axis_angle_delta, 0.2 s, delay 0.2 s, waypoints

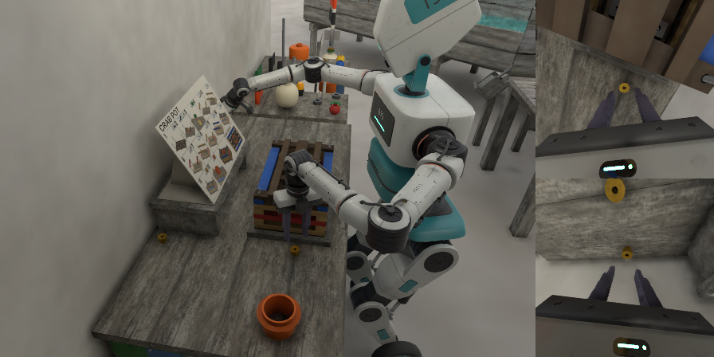R 707 -501 84, 50 -28 -82, 49 87 0, 46. L 423 206 84, 0 0 -100, -96 -27 0, 46. Base. Camera 548 1055 900, -4 -81 -58, -100 5 -1

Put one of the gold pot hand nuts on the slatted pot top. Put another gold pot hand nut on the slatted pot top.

right position: 0.0 0.0 -1.0; rotation: 0.25 -0.95 -0.18 0.1
left position: 0.0 0.0 -1.0
base: 0.0 0.0 0.0
